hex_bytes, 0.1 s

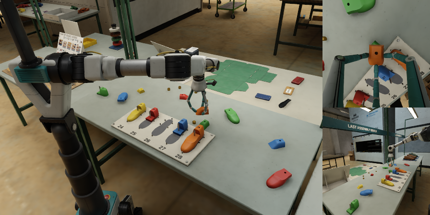R 138 840 1160, 2 100 0, -53 1 -85, 44, tips 0 -31 199, 26 17 199, -19 11 198. Base. Camera 954, -5 57 82, 100 10 0

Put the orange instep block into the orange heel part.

7BF9807FC8038035E9D59800800800800800800800800800800800800
